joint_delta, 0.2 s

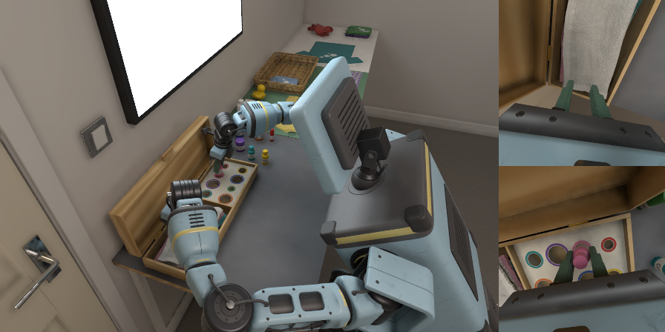R joints 137 25 -97 69 -88 82 -136, 684 -176 69, 21 1 -98, 1 -100 -1, 29. L joints 137 37 -86 89 87 -92 -38, 625 208 116, 24 0 -97, -97 -1 -24, 31. Torso joints 258. Base. Camera 205 697 899, 28 -71 -64, -93 -36 -2

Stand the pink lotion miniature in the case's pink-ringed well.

R497500499501498497501496 B500500500
